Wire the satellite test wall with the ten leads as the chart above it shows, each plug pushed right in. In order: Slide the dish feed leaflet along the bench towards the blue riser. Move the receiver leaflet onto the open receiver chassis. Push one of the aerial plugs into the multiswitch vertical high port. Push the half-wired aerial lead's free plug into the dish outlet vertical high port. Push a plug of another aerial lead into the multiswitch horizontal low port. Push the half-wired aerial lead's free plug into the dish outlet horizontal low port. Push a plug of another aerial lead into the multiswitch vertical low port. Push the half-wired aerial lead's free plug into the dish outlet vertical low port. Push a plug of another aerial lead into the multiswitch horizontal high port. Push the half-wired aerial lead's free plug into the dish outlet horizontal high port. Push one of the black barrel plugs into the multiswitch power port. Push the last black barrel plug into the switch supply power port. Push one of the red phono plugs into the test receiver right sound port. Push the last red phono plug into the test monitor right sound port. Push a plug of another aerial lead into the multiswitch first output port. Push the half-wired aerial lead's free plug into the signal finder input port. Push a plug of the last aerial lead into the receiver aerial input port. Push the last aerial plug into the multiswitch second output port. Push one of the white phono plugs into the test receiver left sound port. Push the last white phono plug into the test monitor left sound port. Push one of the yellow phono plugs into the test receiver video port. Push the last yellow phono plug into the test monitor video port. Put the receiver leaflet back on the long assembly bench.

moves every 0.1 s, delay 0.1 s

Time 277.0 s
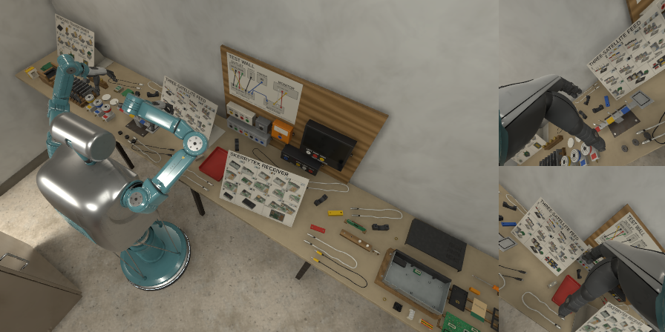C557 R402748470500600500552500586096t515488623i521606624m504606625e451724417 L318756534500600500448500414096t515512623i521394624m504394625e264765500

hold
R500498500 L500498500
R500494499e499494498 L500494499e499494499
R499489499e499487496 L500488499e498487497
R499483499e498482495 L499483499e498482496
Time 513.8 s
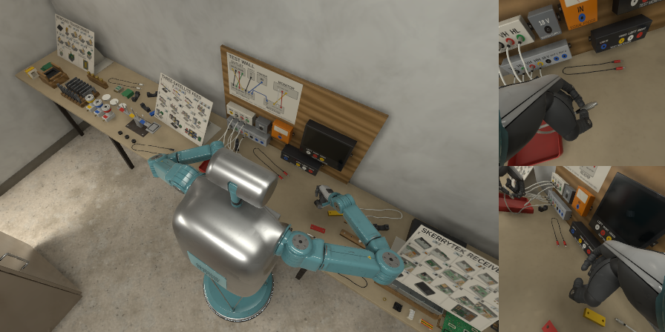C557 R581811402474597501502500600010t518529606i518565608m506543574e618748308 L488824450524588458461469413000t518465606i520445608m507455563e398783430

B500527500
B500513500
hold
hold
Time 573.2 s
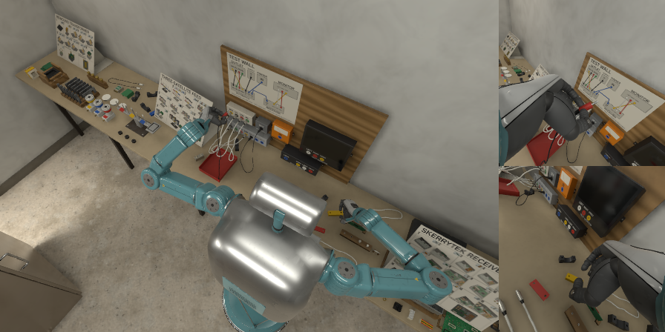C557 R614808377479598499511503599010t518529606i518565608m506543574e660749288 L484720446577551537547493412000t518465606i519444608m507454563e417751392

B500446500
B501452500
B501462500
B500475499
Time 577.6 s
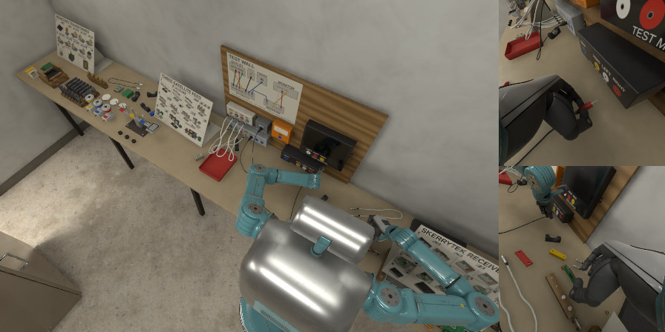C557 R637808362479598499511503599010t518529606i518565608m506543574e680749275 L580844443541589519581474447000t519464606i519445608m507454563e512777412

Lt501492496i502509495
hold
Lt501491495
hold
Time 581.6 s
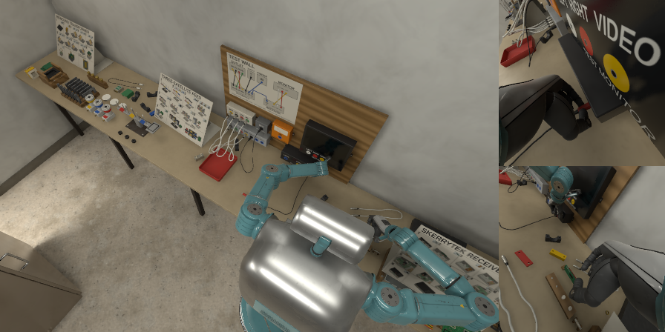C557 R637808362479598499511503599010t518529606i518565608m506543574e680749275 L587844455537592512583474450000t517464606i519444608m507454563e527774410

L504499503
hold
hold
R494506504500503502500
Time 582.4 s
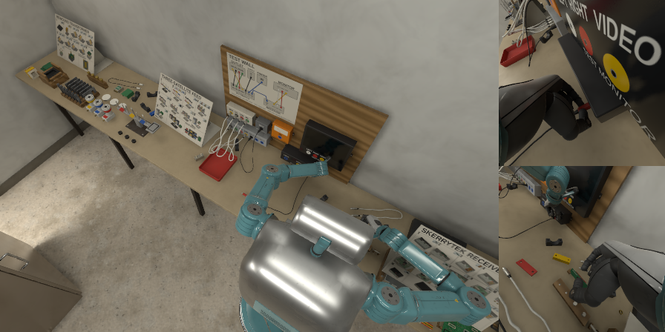C557 R625816367468595506527502596010t518529606i518565608m506543574e678759283 L587844456536592512583474450000t517464606i519444608m507454563e527774410

R461529519505518511500 L504498504
R471522515504513508500 L502498503
R482514509503508505500 L501498501t504486492i503514490
R492507504502504502500 L499499499t501495498i501505497
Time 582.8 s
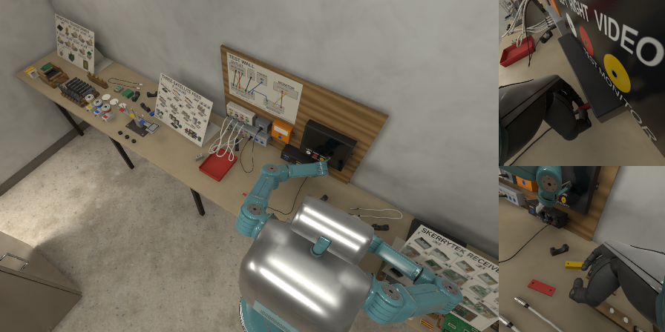C557 R613825373460590518544502590010t518529606i518565608m506543574e673772289 L587844456537592512583474450000t517464606i519444608m507454563e527774410

L498499498t500501500i500499500
Lt499501500
L498499498t500502500i500498500
L496495496t500502500i500498500e494495504
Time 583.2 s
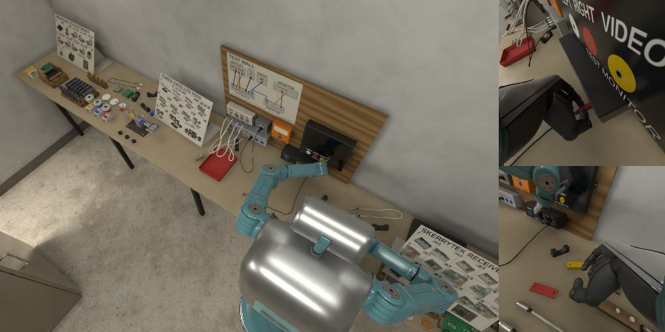C557 R612826374459589520546501589010t518529606i518565608m506543574e671775290 L587844455537592513582474450002t517466606i518442609m507454563e525774411

L493491494t500506499i499493499m500501502
L488486488500502500500t500506501i499493499m500501505
L483483480499505500500t500503500m500500506
L477480471500507500500m500500506
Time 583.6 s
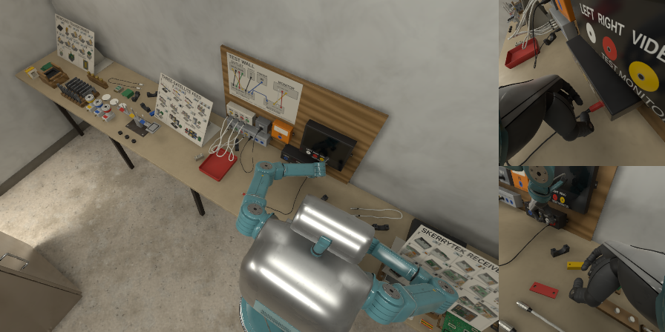C557 R612826374459589520546501589010t518529606i518565608m506543574e671775290 L582838450538592511581474447011t517471607i518435608m507455567e516772414

L474479465500509501500m500500505
L475480465500514501500m500501505e462490506
L478482469500519501500e465487505
L484484476501525503500e470487504
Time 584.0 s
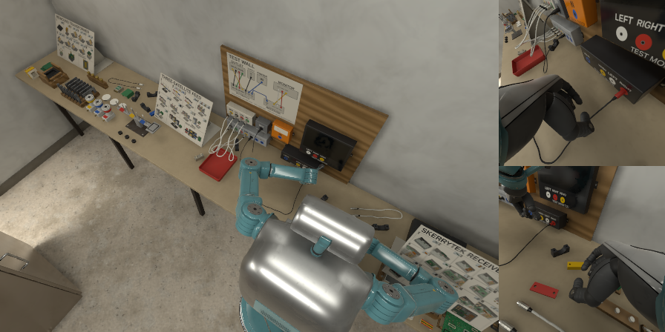C557 R612826374459589520546501589010t518529606i518565608m506543574e671775290 L572830435538592505569475432011t517471606i517435608m507456573e500769416

Re501497502 L490486483502530503500e473486502
L493488488502534503500e473485501
L494488491503535503500e473484500
L495488492504536502500e473484498
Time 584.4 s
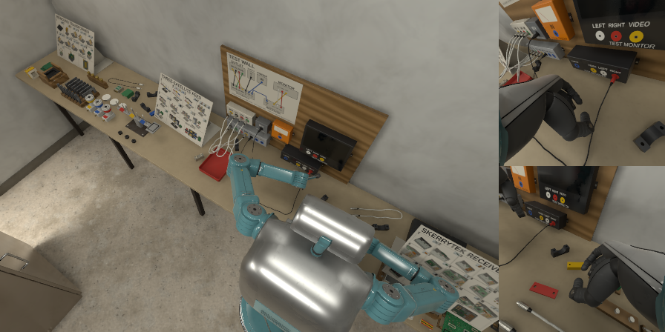C557 R612826374459589520546501589010t518529606i518565608m506543574e672774291 L568825429534594493536480409011t517471606i517434608m507456574e491764417

L496488492504536501500e473483497
L496489491504536501500
L496489491504536500500
L496488491505536499500
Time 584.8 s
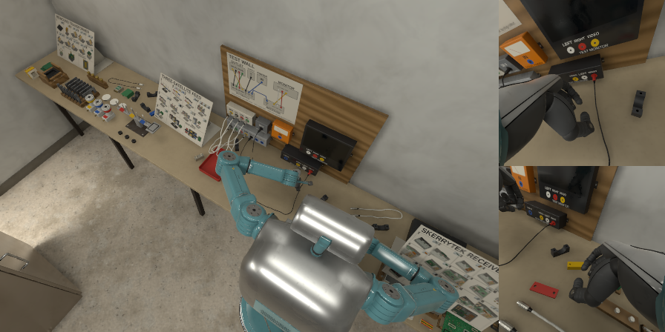C557 R612826374459589520546501589010t518529606i518565608m506543574e672775291 L566820425525595483484487402011t517471606i517434608m507456574e479757416

L496488491505536498500
L496488491504536498500
L496488491504535498500
L497489491503534497500
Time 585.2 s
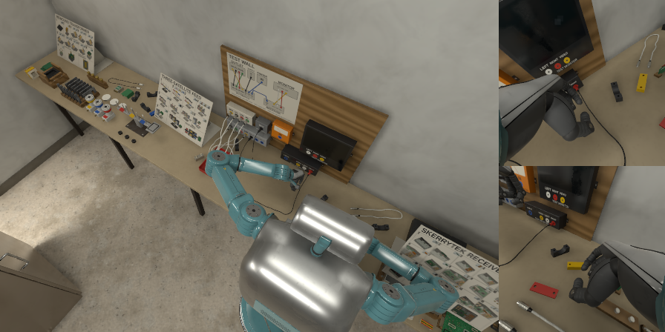C557 R612826374459589520546501589010t518529606i518565608m506543574e672775291 L564815421517596479436494424011t517471606i517434608m507456574e469752412

L497490492502531497500
L498492494502524498500e496490499
L498495496501516498500e499492500
L499498498501508499500
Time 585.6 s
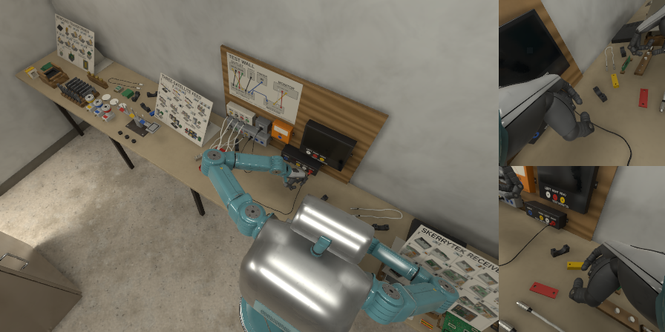C557 R612826374459589520546501589010t518529606i518565608m506543574e672774291 L563810417511597476410500457011t517471606i517434608m507456574e465747411

hold
L500500500
hold
B500501500
B499505500
B498513500
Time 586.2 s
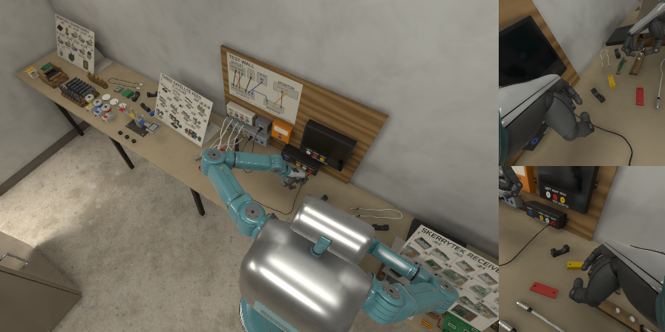C557 R612826374459589520546501589010t518529606i518565608m506543574e671774291 L562810417511597477409500459011t517471606i517434608m507456574e465746411

B496523500
R498500501500500500500 B494532500
B493540500
B492547500
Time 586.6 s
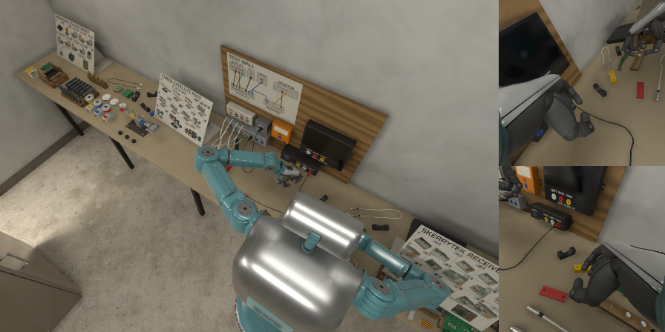C557 R603826378459589520546501589010t518529606i518565608m506543574e663774294 L554810421511597477409500459011t517471606i517434608m507456574e456746414

B491553500
B490557500
B490561500
B489564501
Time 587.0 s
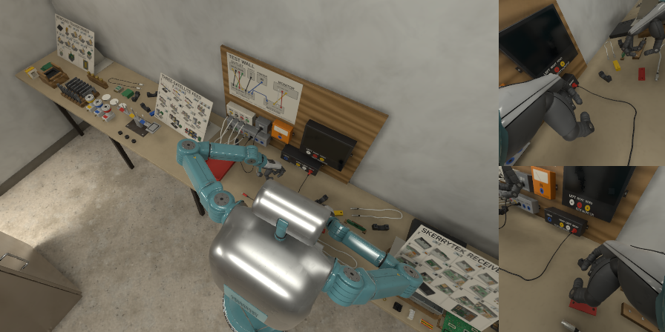C557 R581826387459589520546501589010t518529606i518565608m506543574e641775304 L532810430511597477409500459011t517471606i517434608m507456574e435746424

B489566501
B489565500
B489563500
B489561500
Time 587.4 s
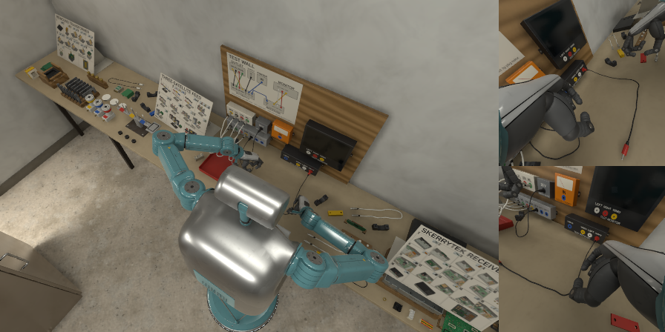C557 R554826400459589520546501589010t518529606i518565608m506543574e614775316 L505810443511597477409500459011t517471606i517434608m507456574e407746436

B490557500
B491552500
R501500500 B492546500
B493538500
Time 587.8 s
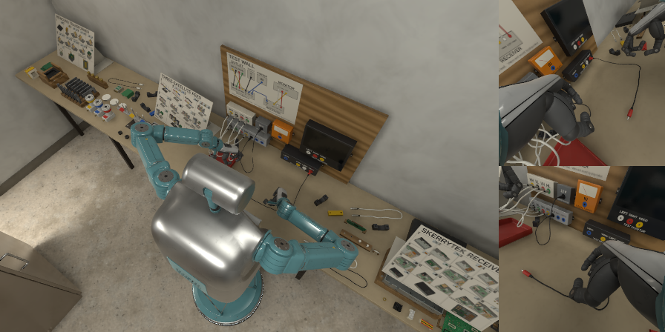C557 R529826410459589520546501589010t518529606i518565608m506543574e590775327 L480810453511597477409500459011t517471606i517434608m507456574e383746446

B495530500
B497522500
B498513500
hold
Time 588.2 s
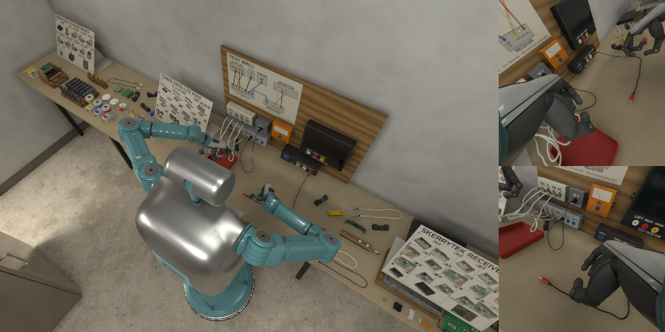C557 R516826416459589520546501589010t518529606i518565608m506543574e577774333 L467810459511597477409500459011t517471606i517434608m507456574e370746452

hold
hold
hold
hold
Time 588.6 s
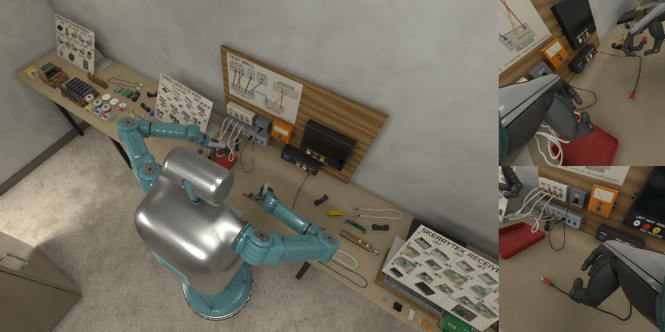C557 R516826416459589520546501589010t518529606i518565608m506543574e576774333 L467810459511597477409500459011t517471606i517434608m507456574e369746453

hold
hold
R494509503500502500500
R488520507500505500500
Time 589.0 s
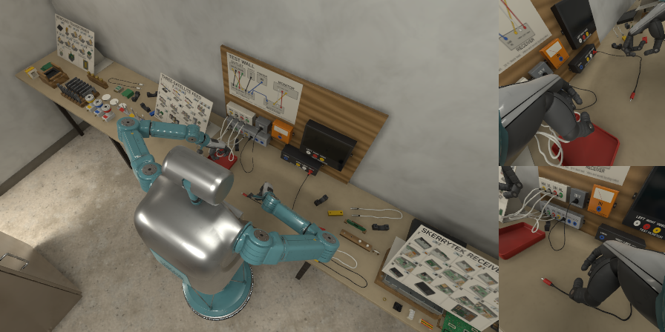C557 R516826416459589520546501589010t518529606i518565608m506543574e576774333 L466810459511597477409500459011t517471606i517434608m507456574e369746453

R482532510501507499500
R480539511501509499500
R485535508501507500500e478525510
R492524504
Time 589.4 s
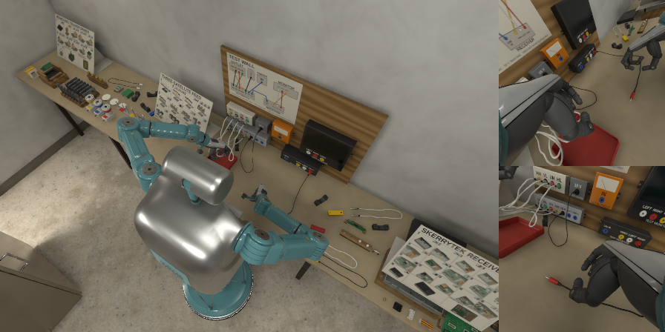C557 R509838420461589524554501584010t518529606i518565608m506543574e567786338 L466810459511597477409500459011t517471606i517434608m507456574e369746453

R497512501
hold
hold
hold
